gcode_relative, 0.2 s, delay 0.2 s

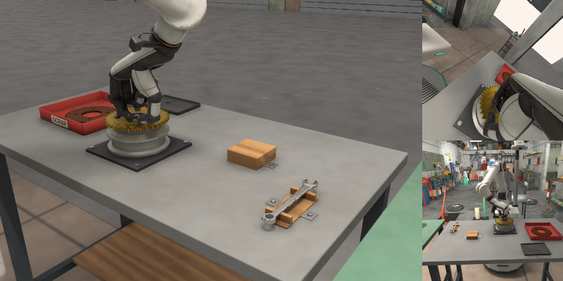R 536 -24 82, 1 0 -100, -11 99 0, 8, tips 25 45 155, 25 88 157, 9 62 105, -14 58 94, -30 56 85. Base. Camera 18 -751 409, 66 64 -39, 69 -73 -1

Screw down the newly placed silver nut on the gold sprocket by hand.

G91 G1 X0.0 Y0.0 Z-0.6 A0.0 B0.0 C0.0 S0.0
M100 (thumb) 0.0 1.5 0.0
M100 (index) -0.1 -2.8 0.0
